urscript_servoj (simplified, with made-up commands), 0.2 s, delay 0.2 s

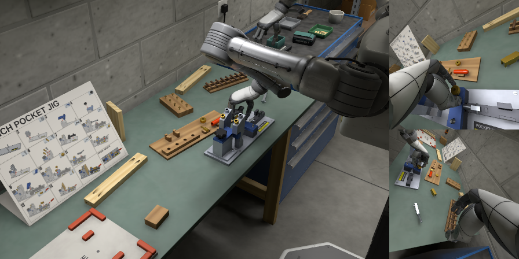R joints 59 88 -66 98 120 -49 -44, 609 -459 1056, 0 0 -100, 57 82 0, 51, tips 13 17 134, 25 85 136, 7 85 135, -11 44 71. L joints 95 13 -113 111 57 -84 157, 526 -69 922, 0 -1 -100, -88 -48 0, 17, tips 15 -27 134, 16 -75 135, 7 -47 80, -11 -44 71. Torso joints 813. Base. Camera -51 1103 1806, 45 -67 -59, -83 -55 0
right: servoj([1.0329, 1.5387, -1.1538, 1.7054, 2.0997, -0.8553, -0.7656])
right: rq_move(128)
right: set_thumb([0.013, 0.017, 0.134])
right: set_index([0.025, 0.085, 0.136])
right: set_middle([0.007, 0.085, 0.135])
right: set_ring([-0.011, 0.044, 0.071])
left: servoj([1.6500, 0.2347, -1.9777, 1.9449, 1.0023, -1.4631, 2.7336])
left: rq_move(213)
left: set_thumb([0.015, -0.027, 0.134])
left: set_index([0.016, -0.075, 0.135])
left: set_middle([0.007, -0.047, 0.080])
left: set_ring([-0.011, -0.044, 0.071])
set_torso([0.813])
set_base([0.000, 0.000, 0.0000])

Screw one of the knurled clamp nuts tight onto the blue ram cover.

right: servoj([1.0393, 1.5433, -1.1507, 1.7070, 2.1032, -0.8638, -0.7622])
right: rq_move(129)
right: set_thumb([0.013, 0.016, 0.134])
left: servoj([1.6529, 0.2299, -1.9569, 1.9419, 1.0319, -1.4948, 2.7412])
left: rq_move(214)
left: set_thumb([0.015, -0.028, 0.134])
left: set_middle([0.006, -0.047, 0.079])
set_torso([0.809])
set_base([0.000, 0.000, 0.0001])
